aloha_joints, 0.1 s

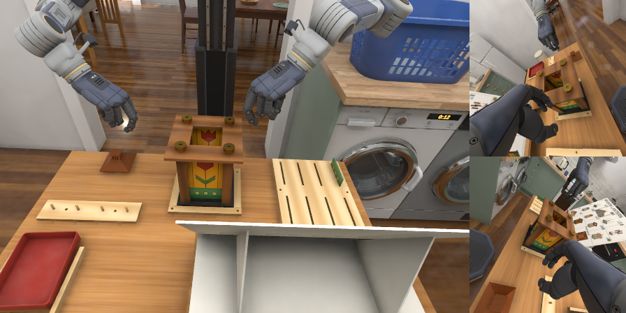R joints 76 51 -90 95 84 -74 -63, 411 -219 168, 0 1 -100, 24 97 1, 27, tips 15 26 124, 23 68 125, 7 69 125, -10 41 65, -21 39 59. L joints 61 65 -92 102 84 -61 -33, 434 136 225, -1 0 -100, -34 94 1, 32, tips 15 -23 124, 24 -70 125, 6 -70 125, -10 -40 67, -21 -39 59. Torso joints 756. Base. Camera 973 46 577, -74 4 -67, 0 100 6
[1.065, 1.132, -1.612, 1.785, 1.471, -1.072, -0.583, 0.34, 0.015, -0.023, 0.124, 0.024, -0.070, 0.125, 0.006, -0.070, 0.125, -0.010, -0.040, 0.067, -0.021, -0.039, 0.059, 1.332, 0.885, -1.574, 1.657, 1.461, -1.288, -1.095, 0.29, 0.015, 0.026, 0.124, 0.023, 0.068, 0.125, 0.007, 0.069, 0.125, -0.010, 0.041, 0.065, -0.021, 0.039, 0.059, 0.756, 0.000, 0.000, 0.000]

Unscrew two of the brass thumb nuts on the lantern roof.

[0.953, 1.142, -1.576, 1.723, 1.457, -1.058, -0.538, 0.34, 0.015, -0.023, 0.124, 0.024, -0.070, 0.125, 0.006, -0.070, 0.125, -0.010, -0.040, 0.067, -0.021, -0.039, 0.060, 1.217, 0.929, -1.498, 1.713, 1.425, -1.271, -0.871, 0.33, 0.015, 0.024, 0.124, 0.024, 0.070, 0.126, 0.007, 0.070, 0.125, -0.010, 0.041, 0.066, -0.021, 0.039, 0.060, 0.755, 0.000, 0.000, 0.000]
